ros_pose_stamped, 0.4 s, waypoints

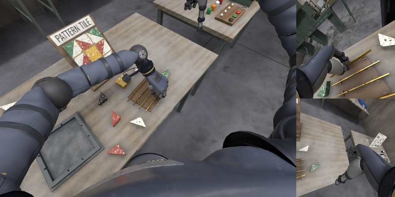R 556 -294 324, 0 0 -100, 100 0 0, 96, tips 15 -12 123, 21 106 124, 4 106 125, -13 107 122, -28 104 102. L 423 -134 36, 0 0 -100, 75 66 0, 0, tips 15 -40 124, 24 -54 125, 7 -53 126, -10 -40 61, -21 -40 55. Base. Camera 114 -16 611, 47 -12 -88, -24 -97 0
right_pose: {position: {x: 0.5560, y: -0.2936, z: 0.3243}, orientation: {x: -0.707, y: -0.707, z: 0.000, w: 0.000}}
right_gripper: {position: 0.0960}
right_thumb: {thumb_x: 0.0149, thumb_y: -0.0120, thumb_z: 0.1231}
right_index: {index_x: 0.0211, index_y: 0.1056, index_z: 0.1242}
right_middle: {middle_x: 0.0039, middle_y: 0.1063, middle_z: 0.1253}
right_ring: {ring_x: -0.0125, ring_y: 0.1067, ring_z: 0.1216}
right_little: {little_x: -0.0282, little_y: 0.1043, little_z: 0.1022}
left_pose: {position: {x: 0.4230, y: -0.1337, z: 0.0362}, orientation: {x: 0.411, y: 0.912, z: 0.000, w: 0.001}}
left_gripper: {position: 0.0000}
left_thumb: {thumb_x: 0.0153, thumb_y: -0.0396, thumb_z: 0.1242}
left_index: {index_x: 0.0237, index_y: -0.0539, index_z: 0.1251}
left_middle: {middle_x: 0.0066, middle_y: -0.0534, middle_z: 0.1257}
left_ring: {ring_x: -0.0098, ring_y: -0.0398, ring_z: 0.0609}
left_little: {little_x: -0.0213, little_y: -0.0400, little_z: 0.0550}
base: {forward: 0.0000, left: 0.0000, turn_left: 0.000}

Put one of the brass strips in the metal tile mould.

right_pose: {position: {x: 0.5559, y: -0.2935, z: 0.3244}, orientation: {x: -0.707, y: -0.707, z: 0.000, w: 0.000}}
left_pose: {position: {x: 0.4017, y: -0.0757, z: 0.0822}, orientation: {x: 0.411, y: 0.912, z: 0.000, w: 0.001}}
left_thumb: {thumb_x: 0.0161, thumb_y: -0.0473, thumb_z: 0.1213}
left_index: {index_x: 0.0228, index_y: -0.0501, index_z: 0.1237}
left_middle: {middle_x: 0.0060, middle_y: -0.0488, middle_z: 0.1229}
left_ring: {ring_x: -0.0098, ring_y: -0.0408, ring_z: 0.0589}
left_little: {little_x: -0.0213, little_y: -0.0410, little_z: 0.0530}
base: {forward: 0.0000, left: 0.0000, turn_left: -0.001}
